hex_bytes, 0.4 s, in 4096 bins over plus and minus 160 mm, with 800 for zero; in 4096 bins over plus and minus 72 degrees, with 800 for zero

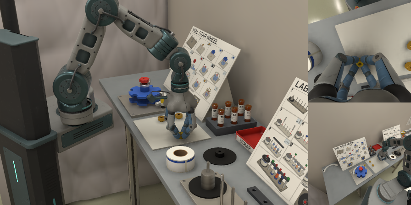R 67 658 1245, 0 100 0, 65 0 76, 15, tips 0 -15 157, 16 0 157, 0 18 157, -17 0 157. Base. Camera 687, -1 40 92, 100 4 0

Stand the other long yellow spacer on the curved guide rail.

99D9336A97FF800825FFB800800800800800800800800800800800800800800800
